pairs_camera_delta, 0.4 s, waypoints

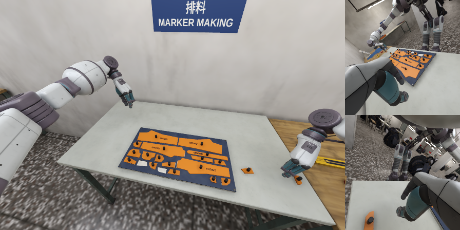R 516 250 531, -7 80 60, -80 31 -52, 13, tips 21 34 153, 23 82 155, 9 54 93. L -285 -68 762, 6 80 59, -80 -32 51, 13, tips 21 -35 154, 23 -81 155, 9 -54 92. Base. Camera 602, 0 -78 -63

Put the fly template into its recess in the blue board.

R: position x=+82 y=+13 z=-1 rotation rx=-0.4 ry=-4.9 rz=-4.8 thumb thumb_x=+0 thumb_y=+0 thumb_z=+0 index index_x=+0 index_y=+0 index_z=+0 middle middle_x=+0 middle_y=+0 middle_z=+0 | L: position x=+0 y=+0 z=+0 thumb thumb_x=+0 thumb_y=+0 thumb_z=+0 index index_x=+0 index_y=+0 index_z=+0 middle middle_x=-1 middle_y=+0 middle_z=+0 | base forward=+0 left=+0 turn_left=+0.0
